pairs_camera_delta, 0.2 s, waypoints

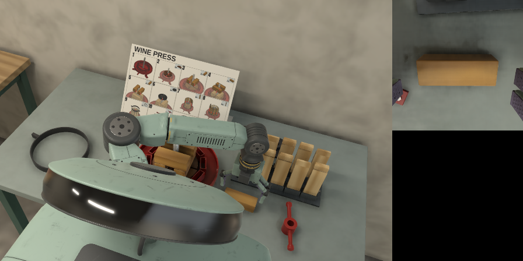R 148 195 1210, -6 70 71, 93 31 -22, 120. Base. Camera 1068, 6 -69 -72

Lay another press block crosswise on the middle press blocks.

position x=-4 y=+33 z=+34 rotation rx=-0.9 ry=+0.0 rz=+0.1 | base forward=+0 left=+1 turn_left=+0.0
